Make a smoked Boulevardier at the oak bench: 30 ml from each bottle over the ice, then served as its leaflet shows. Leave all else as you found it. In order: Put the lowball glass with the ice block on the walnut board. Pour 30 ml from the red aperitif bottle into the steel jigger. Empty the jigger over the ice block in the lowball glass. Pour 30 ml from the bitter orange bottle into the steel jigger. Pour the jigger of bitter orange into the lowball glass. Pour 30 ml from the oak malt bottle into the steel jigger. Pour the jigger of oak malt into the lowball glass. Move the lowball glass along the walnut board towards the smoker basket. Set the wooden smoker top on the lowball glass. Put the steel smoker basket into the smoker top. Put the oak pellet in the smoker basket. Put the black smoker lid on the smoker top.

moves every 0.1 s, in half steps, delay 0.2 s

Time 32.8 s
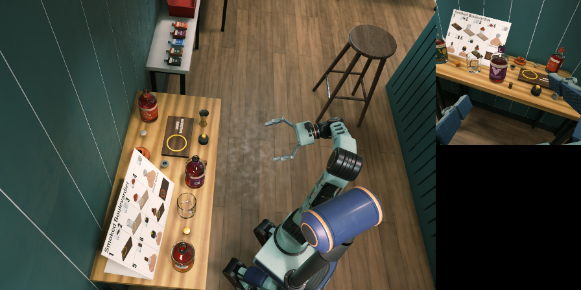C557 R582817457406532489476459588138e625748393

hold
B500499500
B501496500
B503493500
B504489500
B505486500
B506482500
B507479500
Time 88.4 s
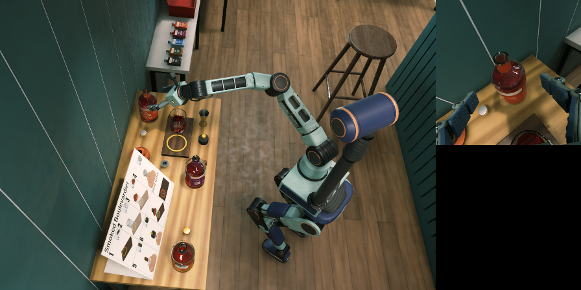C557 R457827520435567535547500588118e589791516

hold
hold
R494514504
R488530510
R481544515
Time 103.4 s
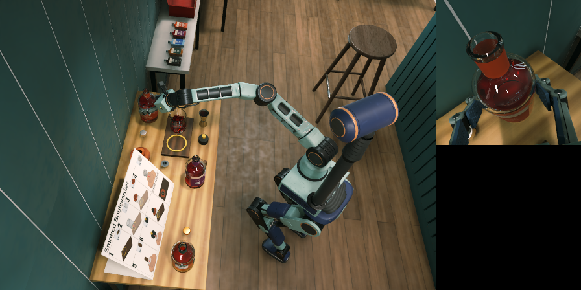C557 R444850527435567535547500588085e577803511

hold
hold
hold
R500496500500500500532
hold
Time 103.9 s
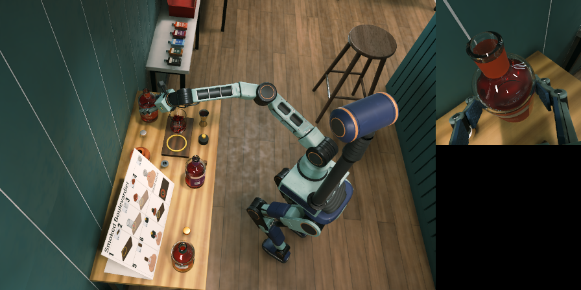C557 R445850527435567535547500588085e578803512

hold
hold
hold
hold
hold
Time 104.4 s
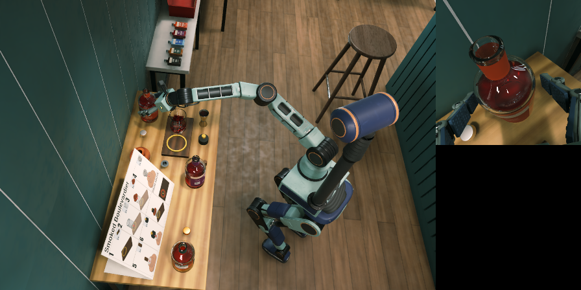C557 R445849527435567535547500588118e577803511

hold
hold
hold
R500502500
R498504499
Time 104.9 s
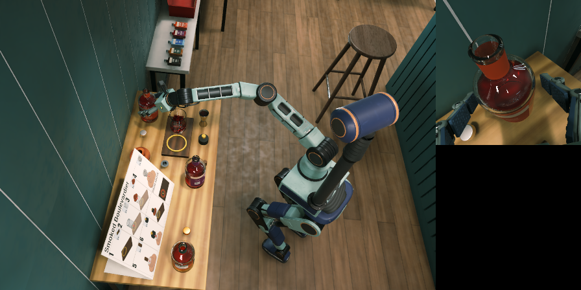C557 R445849527435567535547500588118e577803511

hold
hold
hold
R510482494
R521464490e517480511
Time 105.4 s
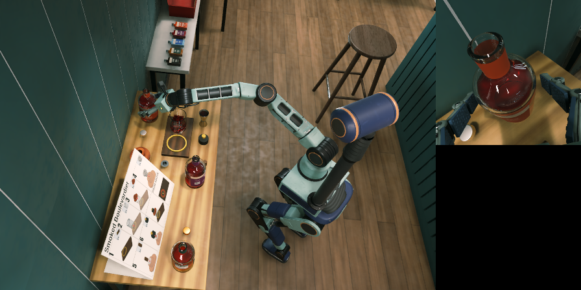C557 R444850527435567535547500588118e577804511

R530446486
R532444485
R539442481
R547446483500500500500
R560456483501500503500
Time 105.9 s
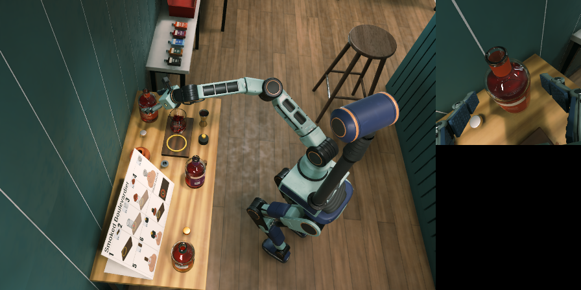C557 R451838524434567535547500588118e582797513

R573466483501500503460
R590484487503500504460e579454529
R601502486503500504460e590458530
R607514487503500504468e596460524
R607518489502500505500e595462517
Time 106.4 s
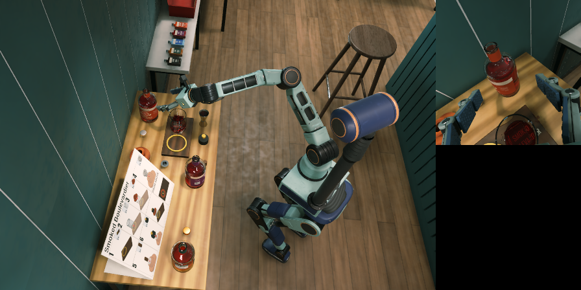C557 R471829519432563537547500588098e599784519

R604520490502500505500e592468513
R606522491503500504500e589474510
R604526490503500504500e587480506
R602530489504500506500e584488507
R595532490504500506500e574498509
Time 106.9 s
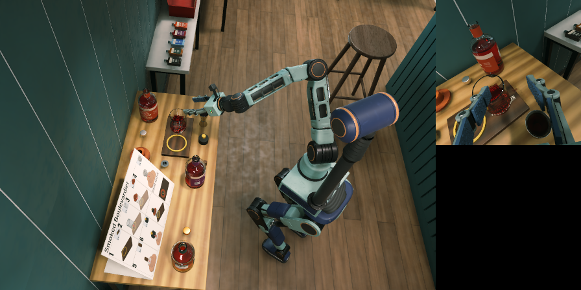C557 R500834516428558538547500588073e625774524

R585536492502502505500e562506511
R559536494501502503500e538512513
R533532497502500501500e517512511
R512518499
R504506500500500500500
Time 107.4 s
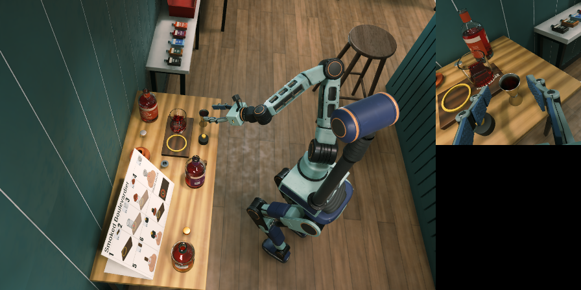C557 R522842513425553540547500588073e644774526

hold
hold
R490514506
R481530511
R474540511
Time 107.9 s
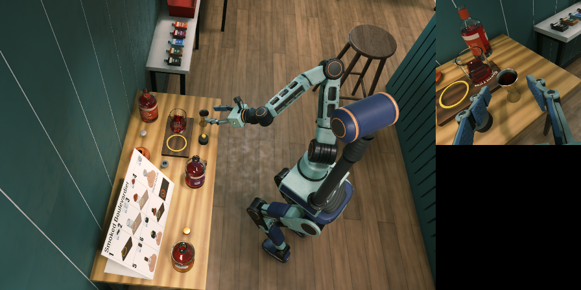C557 R523844513425553540547500588073e645775527

R474544511
R473546513
R476546512
R478540511
R484532510
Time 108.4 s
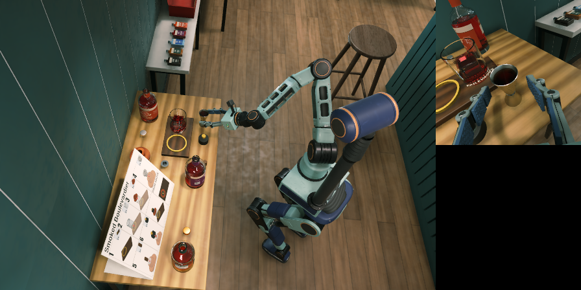C557 R516856517425553540547500588073e635781532

R491518504
hold
hold
R502498501500500500460
R502500501500500500460
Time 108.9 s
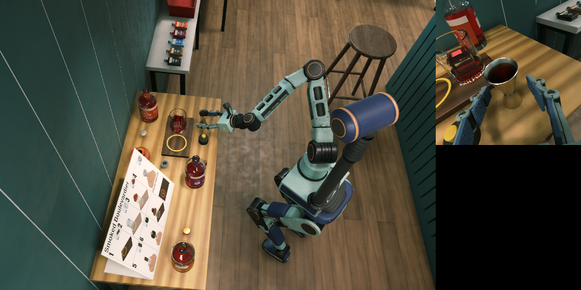C557 R513862518425553540547500588073e630787535

R500500500500500500460
R500500500500500500460
R500500500500500500460
R500500500500500500461
hold
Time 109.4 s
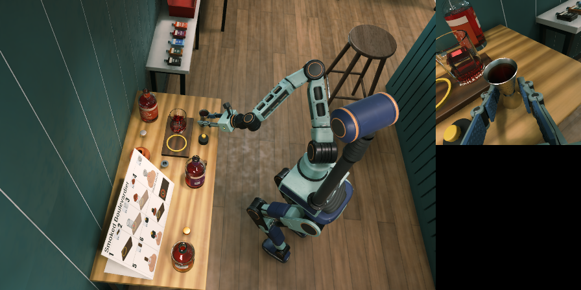C557 R513862518425553540547500588032e630786535

hold
hold
hold
hold
hold
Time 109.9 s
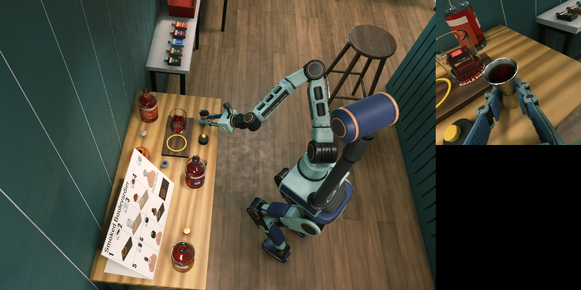C557 R513862518425553540547500588026e630786535

hold
hold
hold
R500486500
R497470501
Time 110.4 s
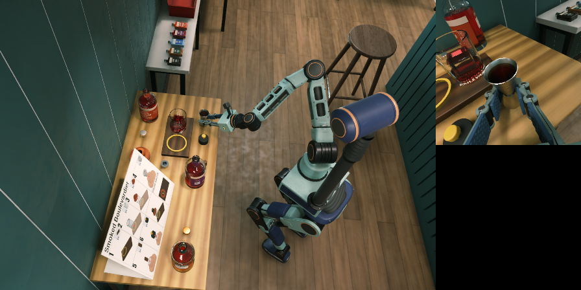C557 R513862518425553540547500588026e630786535

R488456505
R475448510503498499500e505476485
R461438516
R452434520503498499500
R448434523504498500500
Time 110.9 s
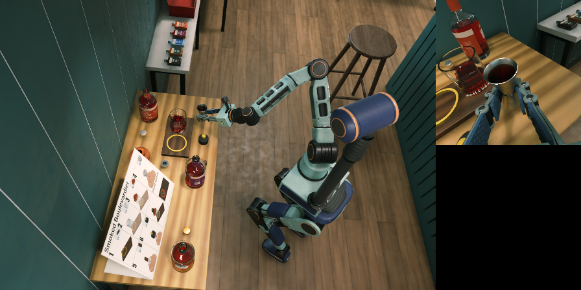C557 R509851520425553540546498589026e632781532

R449436521504498500500
R454446519503498499500
R461454516502498501500
R471466512502498501500
R480476508
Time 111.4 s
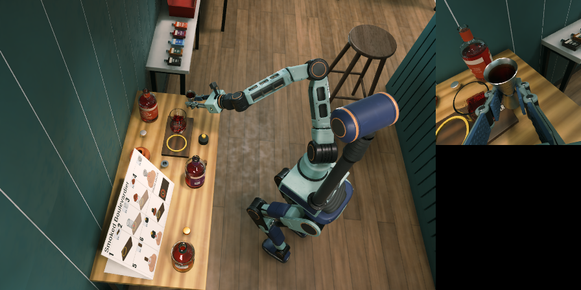C557 R496835526426553540545495589026e628775525

R490486506
hold
hold
hold
hold
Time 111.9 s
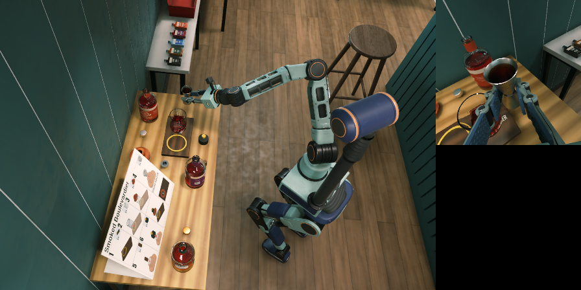C557 R492831527425553540544495589026e626774524

hold
R495500488
R488500476e479504496
R481502466503500499500e470504494
R479502462506496496500
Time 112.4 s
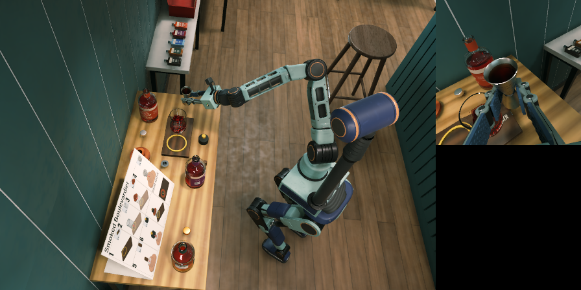C557 R491831526425553540544495590026e625774524

R482498473518486491500
R489496490531476482500
R495502511550464472500
R495512522566454466500
R495520527571448462500e498488486
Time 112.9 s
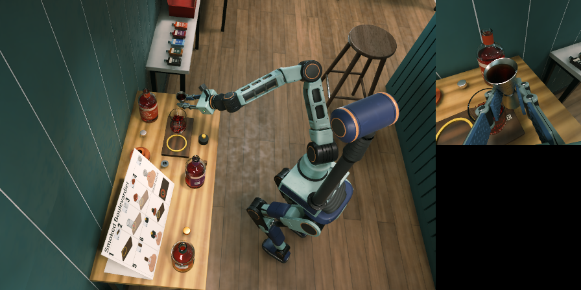C557 R487831520425553540531474591026e619773520

R493522523572448460500
R487518520574448461500
R484510514573448463500
R480498508574448461500e480486472
R477486497572450460500e480486469
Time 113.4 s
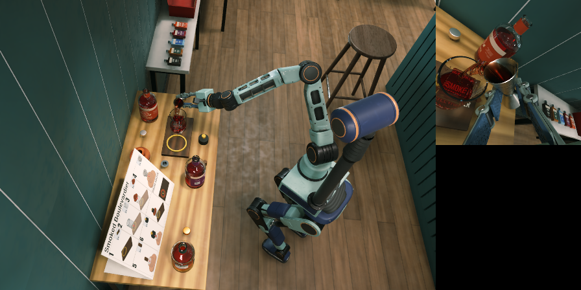C557 R484836526425553540472420552026e617769515

R476478490572450460500
R476476486570450464500
R481480484557460471500
R485486486542470479500
R493492492522484489500
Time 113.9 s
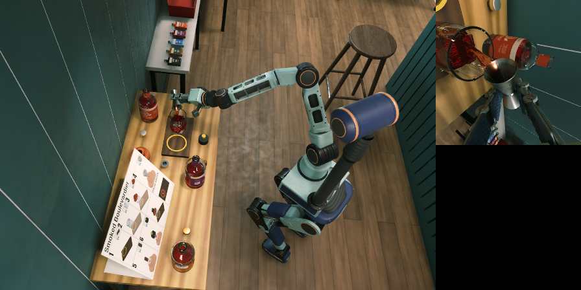C557 R478832525425553540436428474026e612764506

hold
hold
R500500500
hold
hold
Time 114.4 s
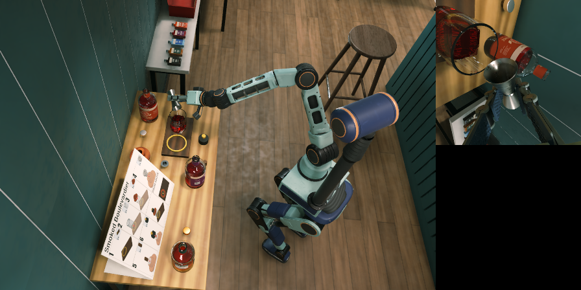C557 R476831523425553540434437458026e611763504

R498500499
R497500501497502501500
R504504506485512508500
R512510511469522516500e508506515
R520518514451536527500e514510525
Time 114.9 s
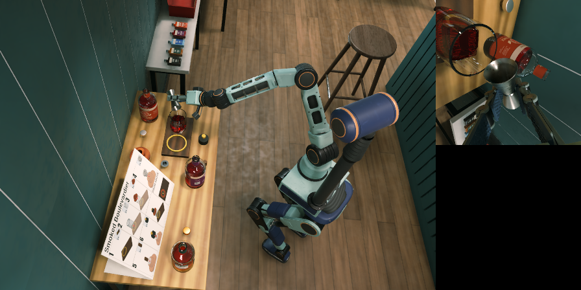C557 R476831523425553540434436461026e610764504

R524524519434546536500e518512531
R525522513428550540500e519514532
R525516504427550537500e519516534
R521504495427552537500e519516530
R519494489433550535500e518512522
